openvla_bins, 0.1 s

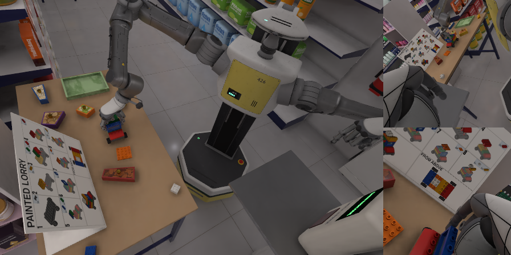R -358 -7 946, -16 61 77, -85 32 -43, 38, tips 12 13 134, 17 86 135, 7 48 67, -11 47 60. L 535 52 703, -16 62 77, 98 16 7, 55, tips 11 -2 134, 16 -100 136, 7 -47 80, -11 -44 71. Base. Camera 867, 16 -61 -77

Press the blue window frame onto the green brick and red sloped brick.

128 129 129 128 128 128 58 128 128 128 128 128 128 128 128 128 128 128 128 128 128 128 128 128 128 135 128 128 128 128 128 128 128 128 128 128 128 128 128 128 128
